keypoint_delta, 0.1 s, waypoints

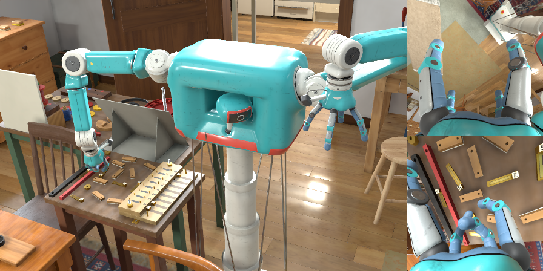R -499 1076 1611, 2 94 35, -3 35 -94, 67, tips 0 -97 106, 15 0 123, 0 -17 79, -15 0 123. L 298 603 1024, 0 100 -1, -90 0 44, 126, tips 0 73 123, 73 0 123, 0 -73 123, -73 0 123. Base. Camera 1162, -3 50 86, 100 6 0

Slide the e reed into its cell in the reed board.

R477513541524500495500499507t500499499i499500500m500500500r500500500 L500500499500500501501501503 B501500500
